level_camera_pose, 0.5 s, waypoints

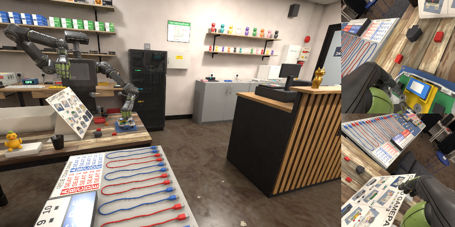R -709 137 1131, 0 100 0, 41 0 -91, 96, tips 15 -12 123, 21 106 124, 4 106 125, -13 107 122, -28 104 102. L -316 438 1115, 1 100 1, 22 -1 98, 4, tips 14 -33 124, 16 -60 125, 6 -43 74, -10 -40 66, -21 -39 59. Base. Camera 1244, 1 32 95, 100 -4 0
R323534533500600500541500409096t500500500i500500500m500500500r500500500l500500500 L421609529501600501522499598004t500500500i500500500m500500500r500500500l500500500 B500500500

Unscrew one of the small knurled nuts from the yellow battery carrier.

L421610530500600501438499579000t503487496i502511496m500500495r500500495l501499496
